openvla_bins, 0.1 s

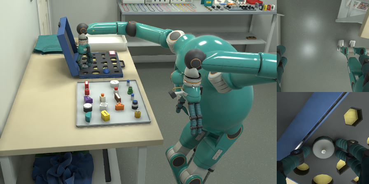R -337 -168 1983, -3 88 48, 58 -37 72, 45, tips 0 -31 145, 12 31 147, -12 30 146. L 176 101 1147, -4 89 46, -31 -45 84, 126, tips 0 75 145, 12 -74 147, -12 -74 147. Base. Camera 827, 4 -88 -46

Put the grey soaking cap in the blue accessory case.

128 128 128 128 128 128 118 128 129 128 128 128 128 128 128 128 128 128 128 128 128 128 255 128 128 128 128 128 128 128 128 128 128 128 128
